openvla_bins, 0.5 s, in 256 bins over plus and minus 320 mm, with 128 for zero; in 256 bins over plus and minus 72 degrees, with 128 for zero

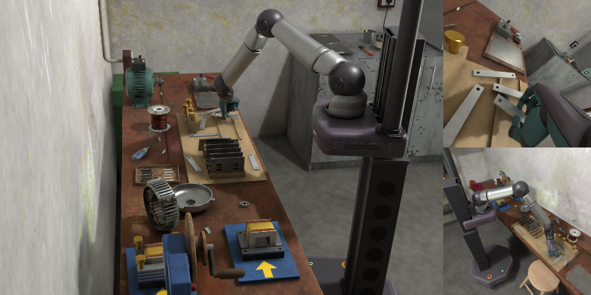R 18 -128 2333, 0 87 50, 24 -48 84, 6, tips 18 32 106, 18 61 108, 6 45 63, -10 42 56, -22 42 51. Base. Camera 994, 2 -89 -46

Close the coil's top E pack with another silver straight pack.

129 108 91 128 106 117 0 128 128 128 128 128 128 128 128 128 128 128 128 128 128 128 128 128 128
